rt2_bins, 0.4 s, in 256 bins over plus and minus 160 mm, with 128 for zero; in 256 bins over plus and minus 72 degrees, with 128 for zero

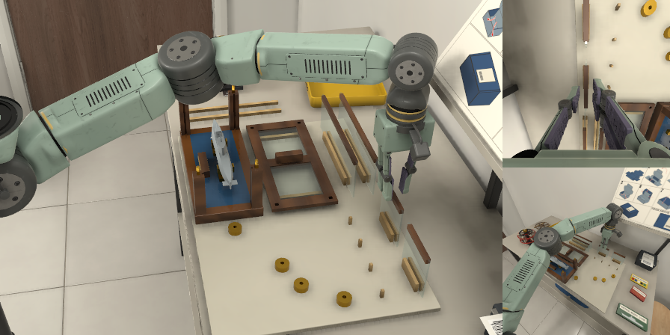R 890 -71 123, 2 0 -100, -100 2 -2, 22. Base. Camera 458 -913 891, 16 76 -62, 98 -20 0

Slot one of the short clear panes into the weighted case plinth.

0 128 128 112 128 128 128 208 128 128 128
